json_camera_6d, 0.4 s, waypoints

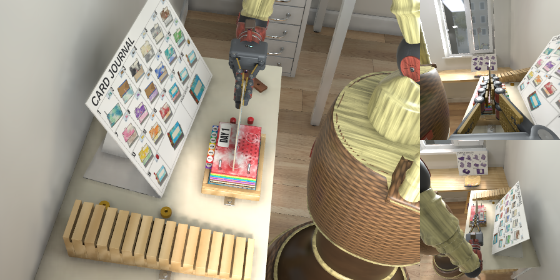R 76 -99 1314, -13 76 -63, -99 -12 6, 2. Camera 1876, 5 -64 -77
{"arm": {"position": [0.076, -0.099, 1.314], "rotation": [0.035, -0.634, -0.773, -0.991, -0.123, 0.056], "gripper": 0.002}}

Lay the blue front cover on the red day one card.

{"arm": {"position": [0.075, -0.100, 1.312], "rotation": [-0.021, -0.638, -0.769, -0.991, -0.086, 0.099], "gripper": 0.000}}
